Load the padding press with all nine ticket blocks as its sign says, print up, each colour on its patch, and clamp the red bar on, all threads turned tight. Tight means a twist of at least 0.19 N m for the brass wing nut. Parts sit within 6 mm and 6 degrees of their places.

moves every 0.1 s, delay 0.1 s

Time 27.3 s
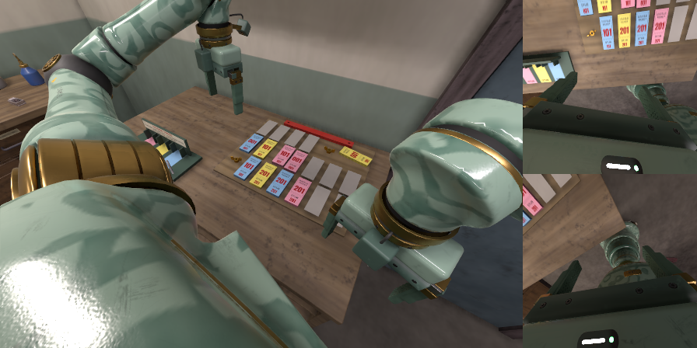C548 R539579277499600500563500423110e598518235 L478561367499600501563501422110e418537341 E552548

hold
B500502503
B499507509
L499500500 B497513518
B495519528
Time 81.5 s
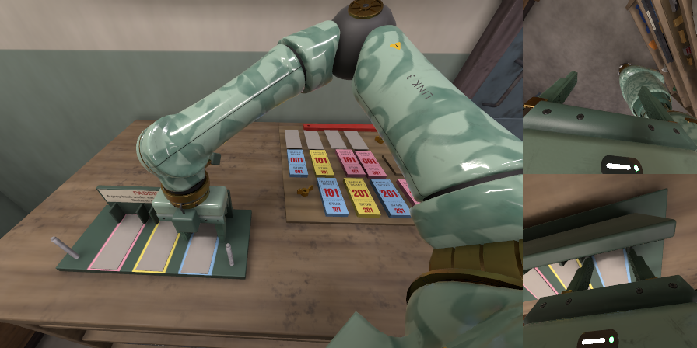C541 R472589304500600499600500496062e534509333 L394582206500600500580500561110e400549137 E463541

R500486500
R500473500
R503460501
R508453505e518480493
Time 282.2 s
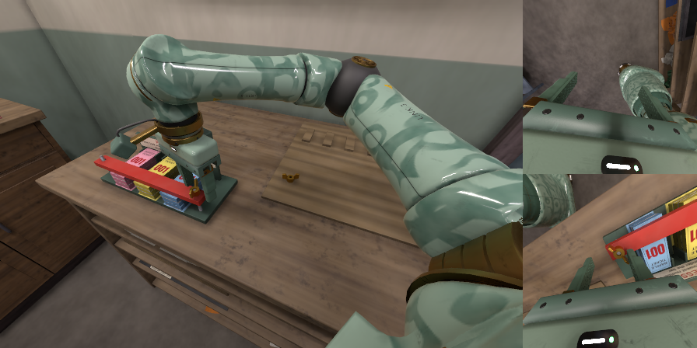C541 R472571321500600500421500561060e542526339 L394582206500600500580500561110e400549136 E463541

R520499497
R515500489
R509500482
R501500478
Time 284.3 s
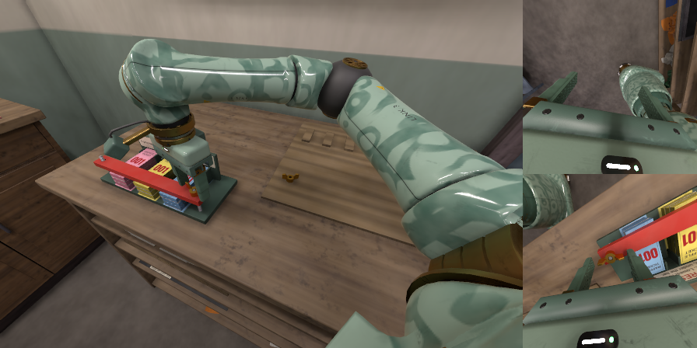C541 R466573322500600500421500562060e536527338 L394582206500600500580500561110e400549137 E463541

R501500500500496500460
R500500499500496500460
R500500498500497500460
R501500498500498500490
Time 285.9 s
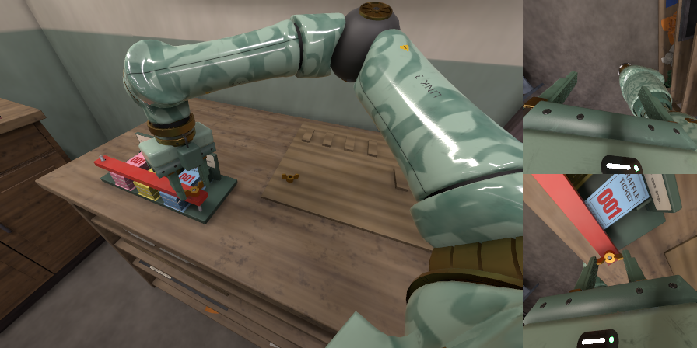C541 R466573322500600500583500556045e537508333 L394582206500600500580500561110e400549137 E463541

R501499500500550501500
R501499500500532500500
hold
hold
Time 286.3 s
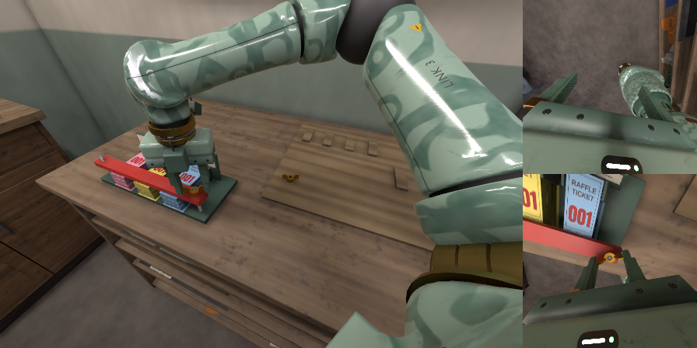C541 R466573321500600499599500512045e536503331 L394582206500600500580500561110e400549137 E463541

hold
R501499500500513500500
R501499500500522500500
R501499500501517500500
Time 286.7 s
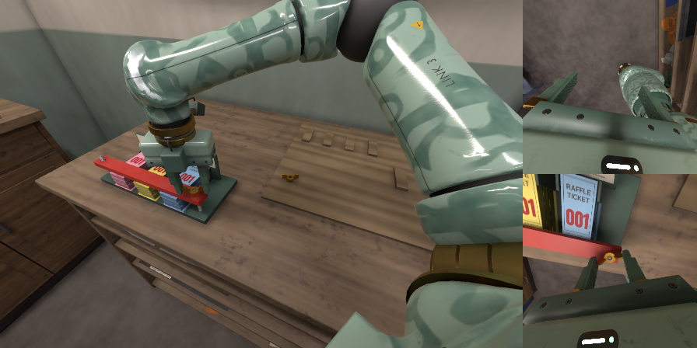C541 R466573321500600499600500496045e536502330 L394582206500600500580500561110e400549137 E463541

hold
R502499500
hold
R502499500500500500516
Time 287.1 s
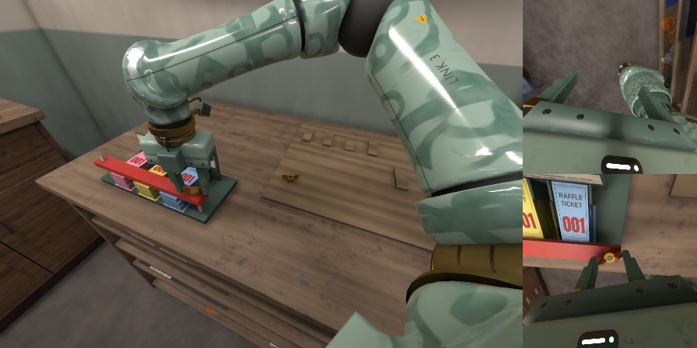C541 R466573321500600500600500491044e536501329 L394582206500600500580500561110e400549137 E463541

hold
hold
hold
R500498500
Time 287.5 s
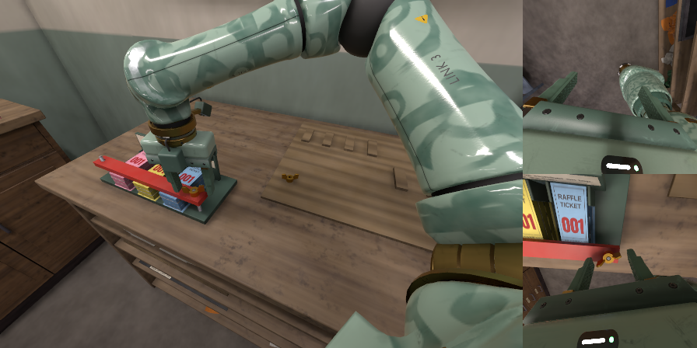C541 R466573322500600500600500491060e536501330 L394582206500600500580500561110e400549137 E463541

R503488501
R508478504500500500506
R522478510500498500500
R535483517500496500500
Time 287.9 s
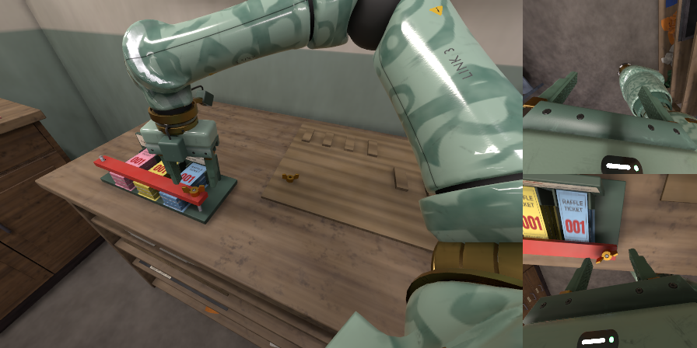C541 R470566324500600500600500492066e542498329 L394582206500600500580500561110e400549137 E463541

R543491522500495500500
R545497523500494499500
R546500522500494499500
R546500522500494499500
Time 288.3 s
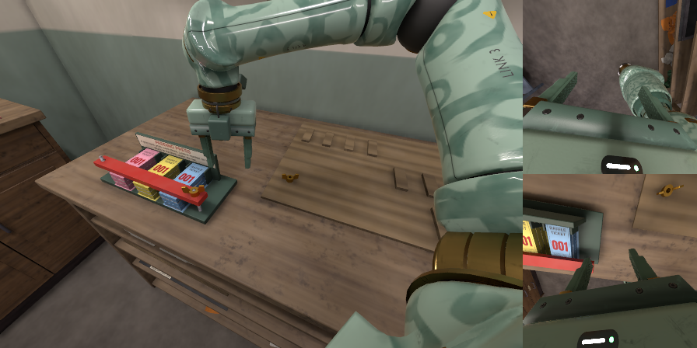C541 R489564334499600500600501500066e562501331 L394582206500600500580500561110e400549137 E463541

R546500523500494499500
R545501523500495499500
R545502522500496499500e539524497
R544506521500496499500e537527496
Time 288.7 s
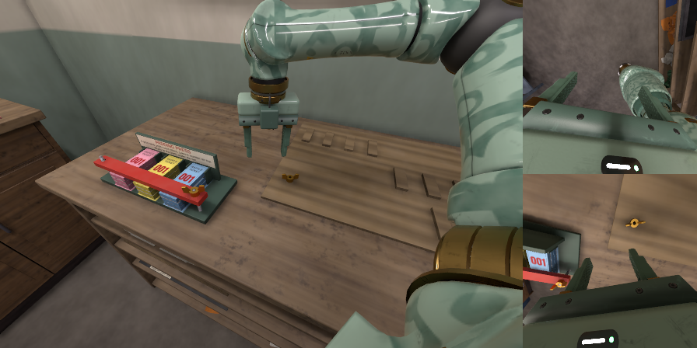C541 R508564344499600500600501508066e580510331 L394582206500600500580500561110e400549137 E463541

R536520518500496499500
R524533512
R512533506500499499500
R505525502
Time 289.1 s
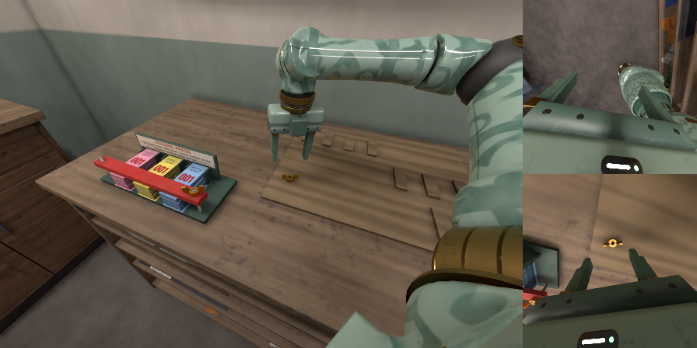C541 R519575350500600499599500512066e589520330 L394582206500600500580500561110e400549136 E463541

R502512500
R501503500
R500500500
hold
R500501500500501500496
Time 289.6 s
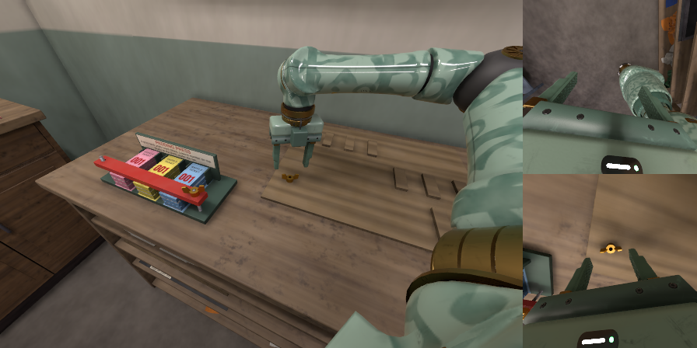C541 R519579350500600500599500512066e589521330 L394582206500600500580500561110e400549137 E463541

R501507500500504500500
R502514500500507500500
R502519500500506500500
R501521500501503500500
